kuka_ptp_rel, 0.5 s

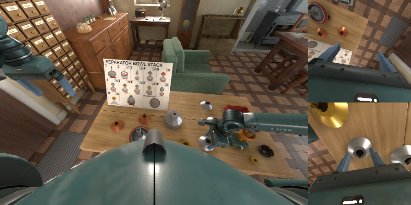R joints 83 69 -122 127 -118 62 -13, 295 -285 38, -1 -1 -100, 98 -20 0, 58. L joints -15 118 20 116 115 -80 33, 368 354 315, 0 0 -100, 0 100 0, 110. Torso joints 449. Base. Head 0 50. Camera 106 0 572, 64 0 -77, 0 -100 0

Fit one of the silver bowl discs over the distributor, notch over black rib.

R: PTP_REL {A1 -0.14, A2 -0.01, A3 -0.08, A4 0.06, A5 -0.44, A6 -0.12, A7 0.25}
R: GRIP(29.2)
